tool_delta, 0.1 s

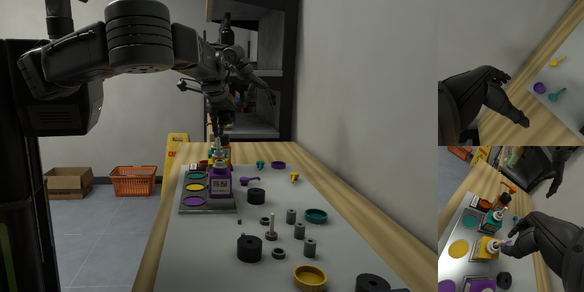R 0 169 852, 0 100 0, 36 0 93, 11, tips 13 22 105, 13 56 105, 6 36 56, -9 35 51, -18 34 46. L 145 125 1131, 1 100 0, -98 0 19, 81, tips 13 10 103, 18 -89 104, 3 -90 105, -11 -90 102, -24 -88 86. Base. Camera 1217, 0 24 97, 100 0 0

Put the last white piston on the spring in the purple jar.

R477475479500500500502t500499500i500502500m499500505r500500503l501499503 L500500500 B500500500
